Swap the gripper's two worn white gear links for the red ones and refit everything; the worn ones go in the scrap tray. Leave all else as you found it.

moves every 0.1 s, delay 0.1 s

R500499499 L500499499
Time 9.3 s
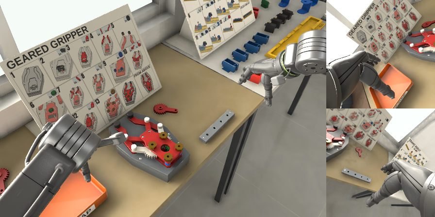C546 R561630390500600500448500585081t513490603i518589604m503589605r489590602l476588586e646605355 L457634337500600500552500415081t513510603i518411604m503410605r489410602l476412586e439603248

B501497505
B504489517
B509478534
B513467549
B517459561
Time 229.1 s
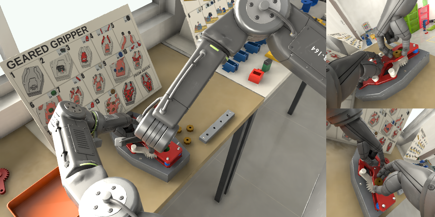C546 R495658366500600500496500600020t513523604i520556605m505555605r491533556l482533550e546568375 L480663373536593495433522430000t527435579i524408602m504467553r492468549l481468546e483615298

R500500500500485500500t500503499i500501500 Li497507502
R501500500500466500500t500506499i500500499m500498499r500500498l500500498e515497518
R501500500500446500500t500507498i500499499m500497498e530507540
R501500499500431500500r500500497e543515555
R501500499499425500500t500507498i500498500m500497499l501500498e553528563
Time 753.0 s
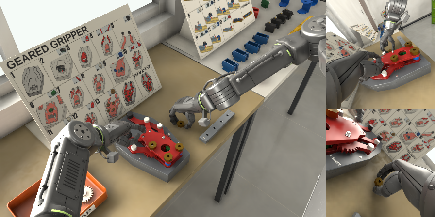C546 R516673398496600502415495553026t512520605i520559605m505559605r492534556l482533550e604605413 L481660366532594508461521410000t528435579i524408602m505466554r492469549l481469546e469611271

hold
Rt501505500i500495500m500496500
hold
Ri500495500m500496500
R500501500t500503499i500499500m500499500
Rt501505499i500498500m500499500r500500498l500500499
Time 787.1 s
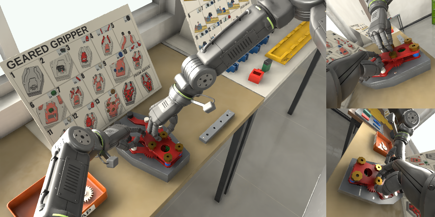C546 R502658374501600500406501466012t512528603i520553604m505551604r492534551l482533547e580568401 L481664366533594509461522411000t528435579i525405601m505466554r492469549l481469546e469614271

R502500498500527500500r500501498e509518511 Li499501501
R501501498501539500500l500500498e512544522 Li499502501
R500500500501555501500t501503500r500501498l500500498 Li499504502
R500499502502569501500l500501499
R499499502502576502500e461518491 Li499505502
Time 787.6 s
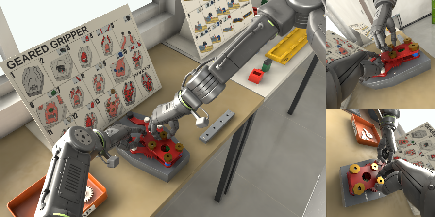C546 R503658374502600499406502534011t512529603i520553605m505552605r492535548l482535544e581579406 L481664366533594509461522411000t528435579i525405601m505466554r492469549l481469546e469614271

R499499500502578502500t501503499i500498500m500497499e443493473
R499500499502578501500t501504499m500497499e432470453
R500499499502578500500i500498500e430455435 Li499505502
R500499500503577500500e437462432 Li499505502
R500499501503560500500e455477447
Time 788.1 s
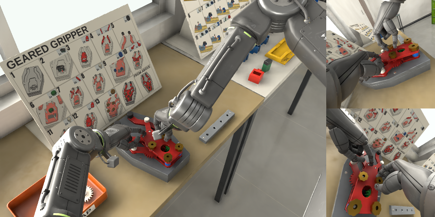C546 R503658374501600498474502597011t512528604i520553605m504551604r492535548l482535544e558570389 L481663366533594509461522411000t528435579i524407601m505466554r492469549l481469546e469614271

R500499500502536500500t501504499m501500500 Li500502501
Rt503508498m501497499
Rt504509498i499495499 Li500501500
hold
hold
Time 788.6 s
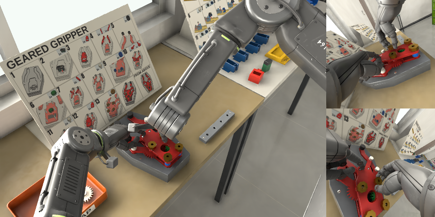C546 R503657374500600500506500600015t510526604i521555606m505552605r492535548l481535544e552567382 L481663366533594510461523411000t528435579i525407601m505466554r492469550l481469546e469614271

hold
Rm500496499
hold
Rm501498500
Rt501504499i499498499m501499500r500500501l500499501
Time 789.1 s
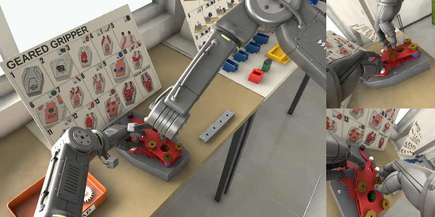C546 R503657374500600500506500600015t512526604i521555606m504552605r492535548l481535544e552567382 L481663366533594509461523411000t528435579i524407601m505466554r492469550l481469546e469614271

R500504501500498500500t500501500i499498500m501500500r500499504l501499503
R499504501500496500500t500496500i499502500m501504500r500499505l501499503 Li500501501
R500502501500492500500t500496500i499504500m501506500r500499505l501499503
R500500501500481500500l501499503
R501498501500461500500e519490512
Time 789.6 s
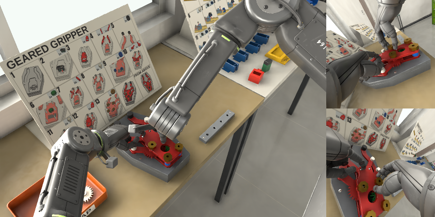C546 R502658374500600500498500600024t512521604i520558606m505558605r492533554l482533548e553567382 L480663366533594510461523411000t528435579i525406601m505466554r492469550l481469546e469614271

R502497501500442500500t501499500e533494527
R502498500499429499500r499500501e551515550
R502498499499424500500e566540565
R502499500499423500500e572554564
R502499502500424502500e568548549
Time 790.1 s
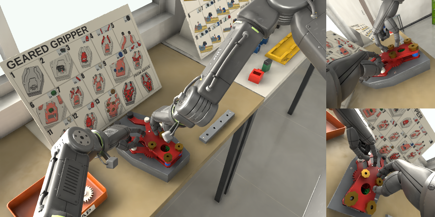C546 R502657373502600499420502560026t513520604i520559605m506559605r491533556l482533550e571574400 L481664366533594509461523411000t528435579i525406601m505466554r492469549l481469546e469614271

R502499503500427502500e554533531 Li499502501
R501499502500431502500
R500498502499438502500e518504506 Li499504502
R498497502499444503500e511518507
R497497501498448503500e510541511 Li499505502
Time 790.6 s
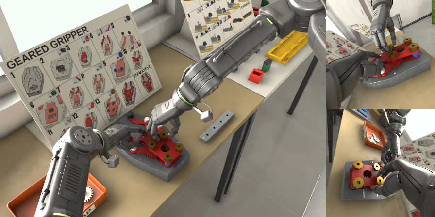C546 R503657374502600502407503464026t513520604i520559605m506559605r491533556l482533550e586581408 L481664366533594509461522411000t528435579i525404601m505466554r492469549l481469546e469614271

R498498501498444502500
R500499501498437501500 Li498506502
R500500500498429500500 Li498507502
R500500498498425500500 Li498507503
R500501497497428500500e447513481 Le501500501
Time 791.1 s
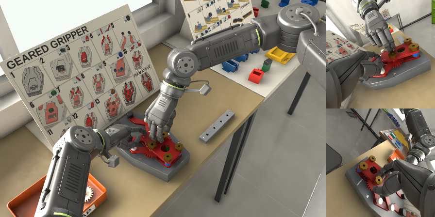C546 R502657375501600502471502404026t513520604i520559606m506559605r491533556l482533550e580599409 L481664366533594509461522411000t528435579i525405601m505466554r492469549l481469546e469614271

R500501497498434500500i500499500e445493476 Li498507503e501500501
R500501497499441500500e443465468 Li498508503
R500499499500458500500e454460470
R500499501501476500500 Li497509503
Ri500501500
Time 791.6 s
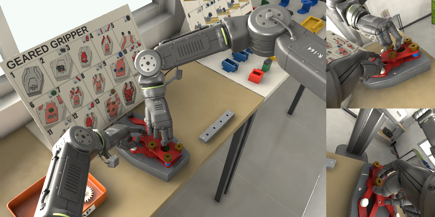C546 R502658374500600500534500406026t513520604i520558605m506559605r491533556l482533550e561591399 L481664366533594509461522411000t528435579i525405601m505466554r492469549l481469546e469614271

Li497510503
R501499500 Li498510503
Li498510503
Li498510503
hold
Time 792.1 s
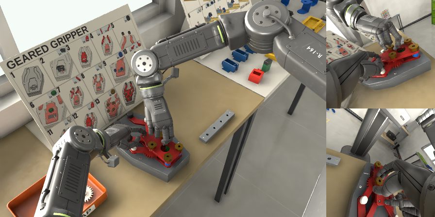C546 R502658374500600500535500406026t513520604i520559605m506559605r491533556l482533550e560589398 L481663366533594509461522411000t528435579i524407602m505466554r492469549l481469546e469614271

Li497511504
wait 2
R500500499500501500500t500504500i500495500m500496500
R500500499500503500500
R500500499500507500500t500504500i500495500m500495500
R501499499500514500500t500501500i500499500m499500500
R501500500500532500500t500505499i499497499m500499499r500500498l500500498e524501515 Li498511503
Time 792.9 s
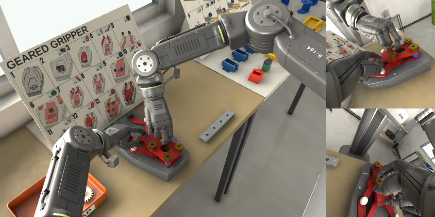C546 R502658374500600500529500404019t513523604i520555606m505555605r491533556l482533550e562589399 L481663366533594509461522411000t528435579i524407602m505466554r492469549l481469546e469614271

R501500500500552500500m500499499e542509525
R501500500500568500500t501507498i499495499m500497499r500500497 Li497512503
R501499500500575501500l501500498 Li497512503
R500499500499574501500r500500497e545479513 Li498507502
R500500499499571502500l501501498 Li500500501
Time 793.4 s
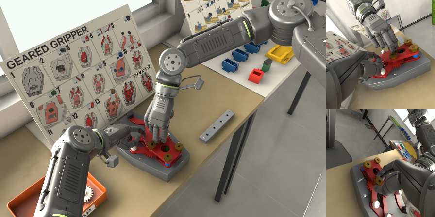C546 R502658374502600502439503421019t512523604i520555606m506555605r492533552l482533547e579587408 L481663366533594510461523411000t528435579i523409602m505466554r492469550l481469546e469614271

R499499499498560502500t501502501i500498500m499498501r500501503l501500503 Li501499500
R500499499499546502500t501504500i500497499m500499500e491442477 Li501499500
R501499500499535501500t501509498i499495499m500498499r500501500l501500501e485452475
R502499499499528500500t501503499i500499500m500499500r500500501l501500501e489469482
R502499498499526500500t501508498i499498499m500498499e499493496
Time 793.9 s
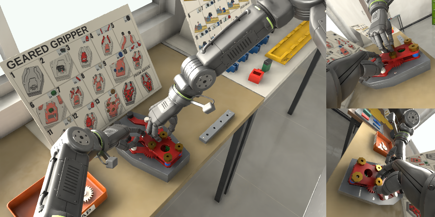C546 R502658374501600501406501466020t512521605i520554606m505554605r492534554l482533549e579568401 L481663366533594510461523411000t528435579i525407602m505466554r492469550l481469546e469614271

R502500498499527500500t501511498i499496499m500496499r500501498l501500499e509518511
R501500498500539500500r500500497e514544523
R501500500500555501500l501500498
R500499502501570501500r500500498l501500498
R499499502501577502500t501504499r500500498e461517491
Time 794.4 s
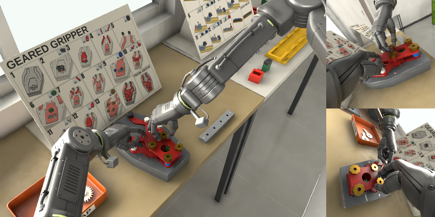C546 R502658374502600500403502524012t513527604i520552605m505553605r492534552l482533547e581579406 L481663366533594510461523411000t528435579i525407602m505466554r492469549l481469546e469614271

R499500500501578501500t500503499i499497499r500500498l500500498e443493472
R500500499502578501500t500502500i499499500m500499500r499501499l500501499e432470452
R500501499502578500500t501502500i500498500e430456434
R501499500503577500500t501502500i500501500r500501501l500500501e438465434
R501498500502560500500m501500500
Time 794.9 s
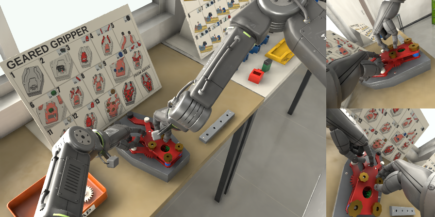C546 R502658374500600499484501599013t512526605i520551605m505553605r492535551l482534546e557570389 L481664366533594509461522411000t528435579i525405601m505466554r492469549l481469546e469614271

R501498500502536499500t501501500i500499500m500499500r500500502l500500502 Li499503501
R502499500501516499500i500501500m500499500r500499502
Ri500498500m500498500r500499502l500500502 Li498504502
Li498505502
Rr500500501 Li498506502
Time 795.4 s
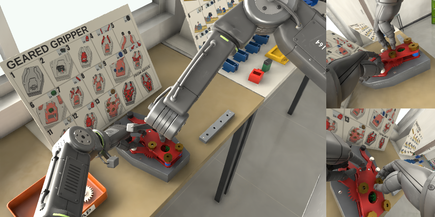C546 R502657374500600500506500600014t513526605i520551605m505552605r492534553l482533548e552569383 L481664366533594509461522411000t528435579i524405601m505466554r492469549l481469546e469614271

Ri500501500m500500499 Li499505502
Ri500499500m500499500 Li499506502
R501500500500498500500t500500499i500501500m500501500r500500501
R501500500500496500500t500496500i500505500m500504500l501499501
R501499500500493500500t500494500i500507500m500506500r500500501 Li499506502
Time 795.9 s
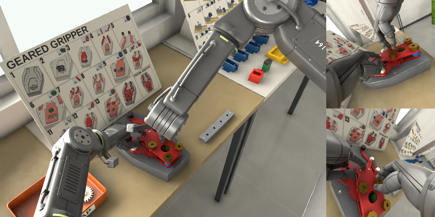C546 R502657374500600501503499600018t513524605i520554605m505555605r492534555l482533549e552569383 L481664366533594509461522411000t528435579i524406601m505466554r492469549l481469546e469614271

R501499500500485500500r500500501 Li499505502
R501498501500466500500e517490510
R501498501499446500500
R502498500499431500500e548510545 Li500501501
R502498499499425500500e564536563
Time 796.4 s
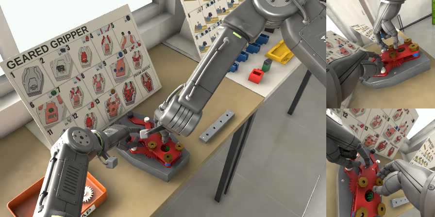C546 R502657374501600500446501584025t513520605i520558606m505559605r492534555l482532550e560566389 L481663365533594510461523411000t528435579i524407601m505466554r492469550l481469546e469614271

R502499500499423501500e571550564
R502499502499424501500e568546550
R503499503500427502500
R502499502499432502500
R501498502499438502500e519497505
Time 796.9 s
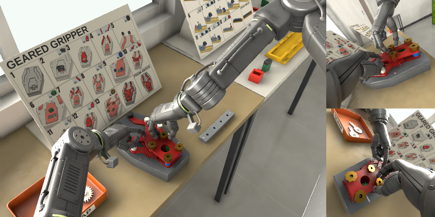C546 R503657374503600501400503508026t513520605i520558606m505559605r492534556l482532550e583579407 L481663366533594509461523411000t528435579i525407602m505466554r492469549l481469546e469614271

R498497502499445503500e511511506
R497497502499450503500e510535511
R498498501499450502500e505554512
R500500501498442501500
R501500501498434500500
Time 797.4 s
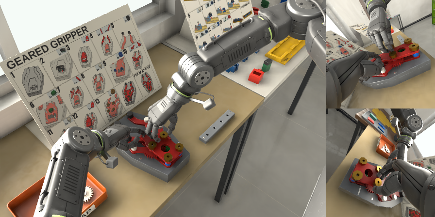C546 R502657374502600502422503438026t513520605i520558606m505559605r492534556l482532550e586591410 L481663366533594510461523411000t528435579i524407602m505466554r492469549l481469546e469614271

R501501500497427500500e463534491
R501500499497426501500e450519484
R501501497498431501500e446502478 Le501498505
R501501497498437500500e443482472
R500500498500448500500e447465468
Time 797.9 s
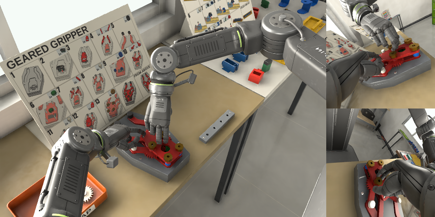C546 R502658374500600500507500400026t513520605i520558606m505559605r492534556l482532550e569598405 L481664366533594509461523411000t528435579i525405601m505466554r492469549l481469546e469613271

R500498500501467500500e461466474 Li499502501
Li499503501
R501499502501495500500
Li499504501
Li499505502
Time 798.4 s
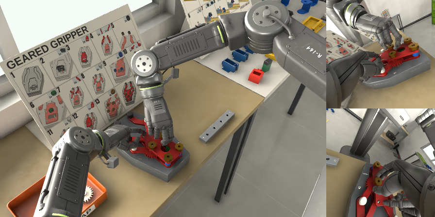C546 R502657374500600500535500406026t513520605i520558605m505559605r492534556l483532550e561589399 L481664366533594509461522411000t528435579i525405601m505466554r492469549l481469546e469613271

Li499504502
Rt500503500i500498500m500498500
Rt500505500i500495500m500495500 Li499505502
R501499500500502500500t500502500i499499500m500499500
R501499500500506500500t500506499i499497499m500498499r500500499 Li499506502
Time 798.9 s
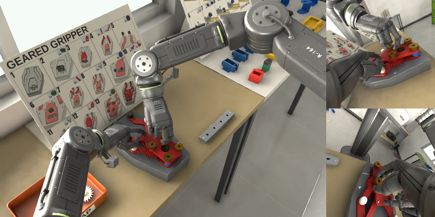C546 R502658374500600500535500406019t513523605i520555606m505555605r492534556l483532550e560589398 L481664366533594509461522411000t528435579i524405601m505466554r492469549l481469546e469613271

R501500500500511500500t500501500i500498500m500499500r499500500
R501500500501528500500t500505498i500496499m500497499r500500499
R501500500501549500500t501509498i499495499m500495499r500500498l500500498e538507523
R501500500500566500500t501510497i499494498m500495498e553508528
R501499500500574501500t501510498r500500497l501500498
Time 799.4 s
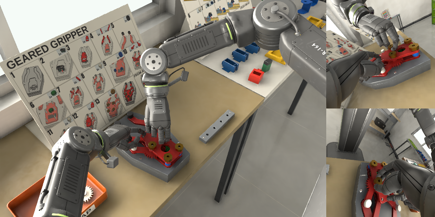C546 R502657374501600502480502402015t511525604i521554605m505552604r492534553l482532548e570590405 L481663366533594510461523411000t528435579i524408602m505466554r492469550l481469546e469613271

R501500500499574502500t502510497m500496499l501501498 Li500503502
R501501499499572502500i498492498r500500497 Li500501501
R501501499498563502500t502502500i499498500m500500501r500500503l500500503 Li501500500
R501500499498549502500t502505499e494443479
R501500499498536501500t502510498i499496499m500499499r499500501l501500501e484449474
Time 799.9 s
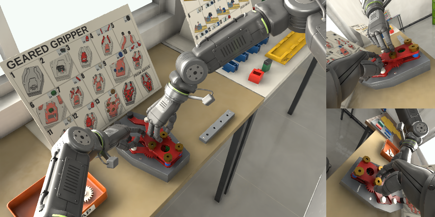C546 R502658374501600501412501453016t511524604i520554605m505553605r492533555l482533549e581575405 L481663366533594510461523411000t528435579i525407601m505466554r492469549l481469546e469613271

R502500499499529500500t503515496i499495498m500496498r500500498l501501498e487465480 Li499501501
R503500498499526500500e495487492 Li499501501
R502500498500526500500r500500498l501500498e506513508
R500501497500536500500r500500498l500500498e512540521
R499500499501552501500r500500498
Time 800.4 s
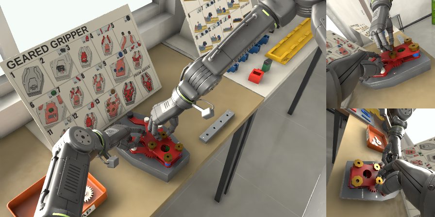C546 R503658374502600500401502486010t511529603i520551604m504552604r492533552l482533546e581571403 L481664366533594509461522411000t528435579i525405601m505466554r492469549l481469546e469613271

R499499501502567501500t502508498r500500498l500500498 Li499503501
R498498501502575502500r500500498l500501498
R498498500502578502500i499496500r500501498e447500477 Li499504502
R499499500502578502500l500501499e435475456 Li499505502
R499500500502578501500t502507498i499497500r500501499l500501499e429457436
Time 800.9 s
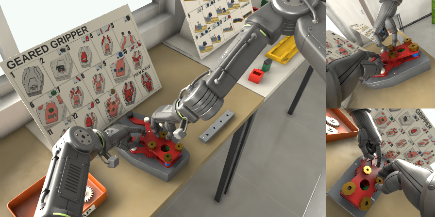C546 R502658374501600498433502574010t511529604i520551605m505551604r492534549l482534544e569578401 L481664366533594509461522411000t528435579i525405601m505466554r492469549l481469546e469613271

R500499500503578500500t503505499i500499499m500499500e435462432
R500499500503564500500t503504499r499501500l500500501
R500498500503541500500t502503500r499501501
Rt502502499i499499500m501499500r500500502l501499502 Li500503501
Rt502507499i499496500m501495499r500500502l501499502 Li500502501
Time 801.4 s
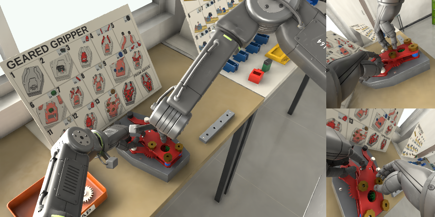C546 R502657374500600500505500600018t511524605i521554605m505555606r492535550l481534545e552569383 L481663366533594510461523411000t528435579i525407601m505466554r492469550l481469546e469613271

Rt502511497i498494499m501493498r500500501 Li500501501
Rt502514496i498493498m500492497r499501499l501500499
Rt501510497i499494498m500494498r500500498
R501503501i499496499r500500498
R501503501500498500500t500503499i499499500m501497499r500499501l501500501
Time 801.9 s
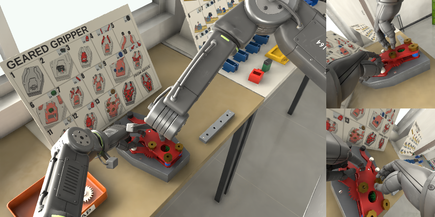C546 R502656374500600501506499600015t513526604i521553605m504555605r492535549l481534544e552568383 L481663365533594510461523411000t528435579i525406601m505466554r492469550l481469546e469613271

R501504501499496500500t500498500i499502500m501501499r500499504l501499504e500499499
R501504501499492500500t500494501i499505500m501503500r500499505
R501502501500485499500r500500505l501500504
R501499501500466500500l501500502
R501497501500446500500
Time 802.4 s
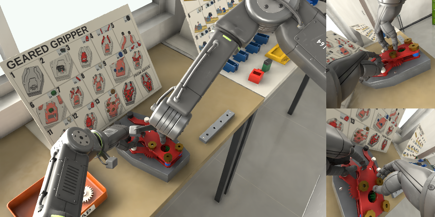C546 R502657374501600501490500599025t513521605i520558605m505558605r492534555l482533550e554567383 L480663366534594510461523411000t528435579i525406601m505466554r492469549l481469546e469613271

R502498500499431500500e548511546
R503499499499424500500e563535562
R502499500499422500500e572548564
R502498502500423501500e568546550
R502499503500428502500
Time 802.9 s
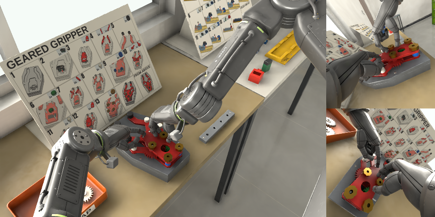C546 R502657373503600500411503545026t513520605i520559605m505558605r492534556l482533550e576577404 L481664366533594509461522411000t528435579i525405601m505466554r492469549l481469546e469613271

R502499502499432502500 Li499502501
R501499501499439502500e519497505
R498497502499445503500e512511506 Li499503501
R497496502499450503500e510536511 Li499505502
R498498502499449502500e505553512
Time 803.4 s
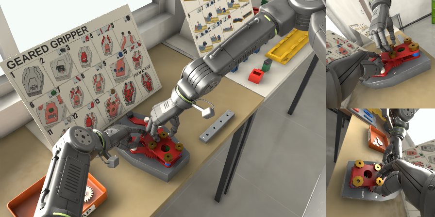C546 R502657374502600502407502462026t513520605i520559605m505559605r492534556l482533550e586582408 L481664366533594509461522411000t528435579i525404601m505466554r492469549l482469546e469613271

R500499501498440501500
R501500500498431500500
R501501499497425500500e460534490 Li499505502
R500501498497425501500e450521483
R500501497497431500500e446502478 Le501500502
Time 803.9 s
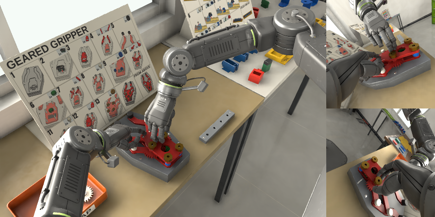C546 R502657375501600501473502404026t513520605i520559605m505558605r492534556l482533550e577599408 L481664366533594509461522411000t528435579i525405601m505466554r492469549l482469546e469613271

R500501496498438500500e443480471
R500500498500451500500e448462468 Li498505502
R500498500501469500500
hold
hold
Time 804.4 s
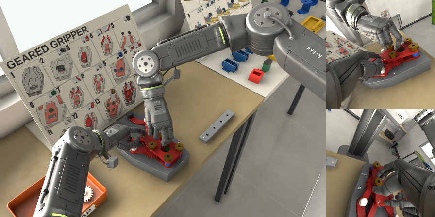C546 R502657374500600500534500406026t513520605i520559605m505558605r492534556l482533550e561590399 L481664366533594509461522411000t528435579i524405601m505466554r492469549l481469546e469613271

Li499505502
hold
Li500504501
hold
R501500500t500506500i500495500m500495500
hold
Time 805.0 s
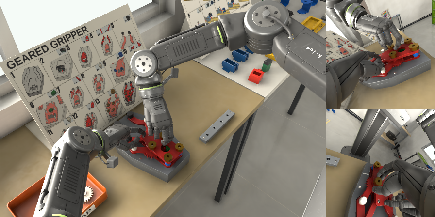C546 R502657374500600500535500406024t513521605i520558605m505557605r492534556l482533550e560590398 L481663366533594509461523411000t528435579i525407601m505466554r492469550l481469546e469613271

Rt500504499i500499500m500499500 Li499501501
Rt500509498i499497499m500497499r500500499
Rt500503499i500498500m500499500r499500500
Rt500505499
Rt501509498i499496499m500497499r500500498l500500499
Rt500504499i500498499m500499499r500500499l501500500
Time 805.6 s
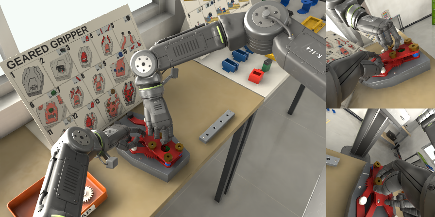C546 R502657374500600501535500406017t513525605i520554606m505554605r491534555l482533550e560590398 L481663366533594510461523411000t528435579i524407602m505466554r492469549l481469546e469613271

Rt501506499i499496499m500497499
Rt501509498i499494499m500495499r500500498l501500498
Rt501510497
Rt501511497r500500497
Rt501510498i500495499m500498499l501500498
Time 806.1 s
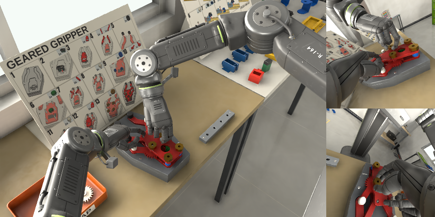C546 R502657374500600501535500406016t512524604i520554606m505552605r492534553l482533548e560589398 L481663366533594510461523411000t528435579i524407601m505466554r492469550l481469546e469613271

Rt502509498r500500498
Rt502508498i500496499r500500498l500500498
Rt502506499i499497499m500499500r500501498l500501499
R502503501500502500500t502507499i499496499r499501499
R502503501500506500500t502511498i499495499m500497499e501499501
R502503501500511500500t502513496i499493498m500496498r499501499l501501499
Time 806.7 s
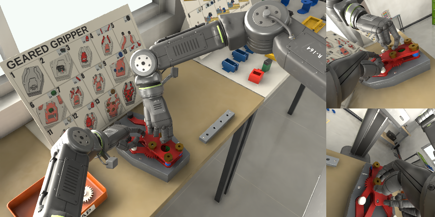C546 R502657374500600501533500406015t511525605i520553605m505552605r492534550l481534546e561589399 L481663366533594510461523411000t528435579i524407601m505466554r492469549l481469546e469613271

R502502501500521500500t502509498i499495499m500497499r500501498l501501498
R502502501500536500500t502506499i499497500m500499500e529505518
R503503501500549500500i499496499e544511525
R503503501499558501500t503506499i499497499r500500501l501500501
R503502501499561501500t503505499i499497499m501500500l501499501
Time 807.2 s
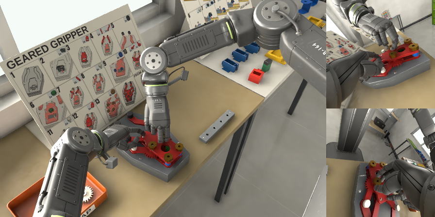C546 R502657374501600502494502400015t510524605i521554606m505551605r492535548l481535544e572590405 L481663366533594510461523411000t528435579i524407601m505466554r492469550l481469546e469613271

R502501501499562501500r500500502l501499502
R502499499499554501500t502503499i499499500r500499502e530484507
R501499499498536502500i499498500r500499502l501500502
Rr500499502
R501499499499506501500t500502500r500500502l500500502 Li500502501
